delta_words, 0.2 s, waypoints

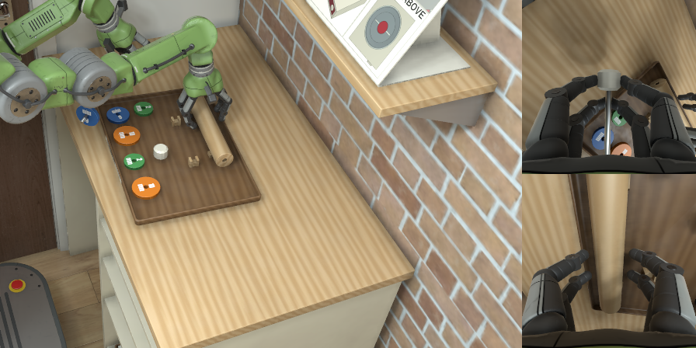R 8 1230 1415, 12 99 4, -92 13 -36, 57, tips 19 -36 146, 18 36 147, -18 36 147, -18 -36 147. L -183 1181 1550, 39 88 27, 90 -31 -31, 26, tips 19 21 146, 18 -22 146, -18 -5 145, -18 3 145. Base. Camera 1272, 8 71 70, 99 -12 0

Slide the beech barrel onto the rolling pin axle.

R down 7 tipaway 0 open 1t500501500i500500500m500500500 L right 0 tipaway 0 close 15t500476489i501536482m500530480r500470478 B500500500
